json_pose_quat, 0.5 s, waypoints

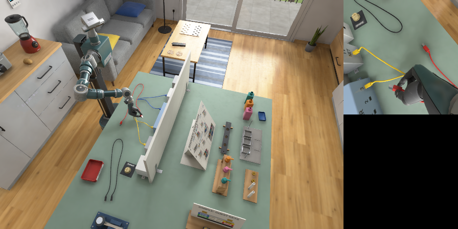R 546 -367 938, 81 7 -59, -48 -50 -72, 1, tips 15 35 124, 16 56 125, 7 44 64, -10 41 57, -22 41 51. Base. Camera 1097 -1254 2289, -18 57 -80, 96 29 -1
{"arm": {"position": [0.546, -0.367, 0.938], "rotation": [0.254, -0.780, 0.432, -0.376], "gripper": 0.001, "thumb": [0.015, 0.035, 0.124], "index": [0.016, 0.056, 0.125], "middle": [0.007, 0.044, 0.064], "ring": [-0.010, 0.041, 0.057], "little": [-0.022, 0.041, 0.051]}, "base": [0.000, 0.000, 0.000]}

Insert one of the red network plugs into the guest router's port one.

{"arm": {"position": [0.598, -0.342, 0.924], "rotation": [0.482, -0.740, 0.324, -0.340], "gripper": 0.000, "thumb": [0.020, 0.059, 0.115], "index": [0.021, 0.034, 0.115], "ring": [-0.011, 0.042, 0.056], "little": [-0.021, 0.042, 0.051]}}
